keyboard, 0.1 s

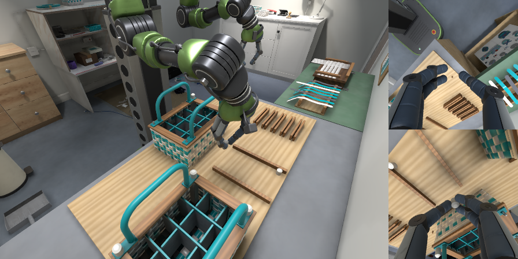R 82 354 378, -11 99 7, -95 -9 -30, 5, tips 0 -11 145, 12 11 147, -12 11 147. L 237 313 861, 0 100 0, 100 0 3, 21, tips 0 19 146, 12 -19 146, -12 -18 146. Base. Camera 1273, -2 64 77, 100 3 0

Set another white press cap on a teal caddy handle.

R> a19 r10 s7 e3 x5
